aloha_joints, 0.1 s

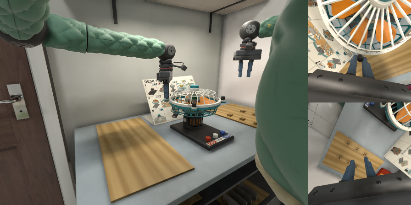R joints 94 70 -99 117 -91 85 -103, 669 -406 1067, 0 1 -100, 51 86 0, 27. L joints 84 29 -95 103 82 -83 135, 732 0 983, 0 0 -100, -86 50 0, 15. Torso joints 764. Base. Camera 66 250 1139, 93 -26 -26, -28 -96 -3
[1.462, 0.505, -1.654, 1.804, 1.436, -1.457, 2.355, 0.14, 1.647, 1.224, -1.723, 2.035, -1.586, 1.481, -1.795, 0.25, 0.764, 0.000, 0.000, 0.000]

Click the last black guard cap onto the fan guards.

[1.460, 0.505, -1.656, 1.803, 1.433, -1.455, 2.355, 0.24, 1.647, 1.224, -1.722, 2.035, -1.586, 1.481, -1.795, 0.25, 0.764, 0.000, 0.000, 0.000]
